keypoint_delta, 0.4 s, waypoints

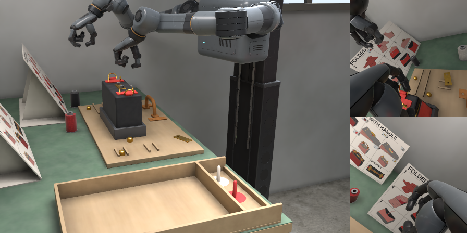R -365 233 1542, 0 100 0, -93 0 -37, 9, tips 17 29 107, 25 64 109, 6 44 75, -13 40 67. L -181 306 1485, 5 100 6, 92 -3 -38, 17, tips 17 -23 107, 26 -70 109, 6 -43 74, -13 -40 66. Base. Camera 519, 0 32 95, 100 -1 0

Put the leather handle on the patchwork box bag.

R500501500504500501496500498t500500501i500500500m500500500r500500500 L542520531494502517480500474t500500500i500500500m500500500r500499499 B500500500
